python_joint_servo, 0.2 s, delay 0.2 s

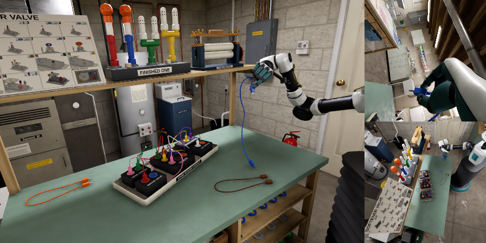R joints 49 50 115 114 -72 -59, 486 -191 391, 61 54 -58, -25 83 50, 3, tips 15 33 124, 16 57 126, 7 45 63, -10 43 55, -22 42 51. Torso joints 326. Base. Camera 585 697 547, 22 -92 -32, -98 -21 -6
arm.servo_j([0.856, 0.872, 2.010, 1.988, -1.260, -1.024])
arm.gripper.move(0.003)
arm.move_thumb(0.015, 0.033, 0.124)
arm.move_index(0.016, 0.057, 0.126)
arm.move_middle(0.007, 0.045, 0.063)
arm.move_ring(-0.010, 0.043, 0.055)
arm.move_little(-0.022, 0.042, 0.051)
torso.move(0.326)
base.move(0.000, 0.000, 0.000)

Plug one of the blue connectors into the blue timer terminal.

arm.servo_j([1.075, 0.655, 1.899, 1.841, -1.344, -1.098])
arm.gripper.move(0.000)
arm.move_thumb(0.016, 0.046, 0.120)
arm.move_index(0.019, 0.043, 0.120)
arm.move_middle(0.007, 0.045, 0.064)
arm.move_ring(-0.010, 0.043, 0.056)
arm.move_little(-0.021, 0.041, 0.051)
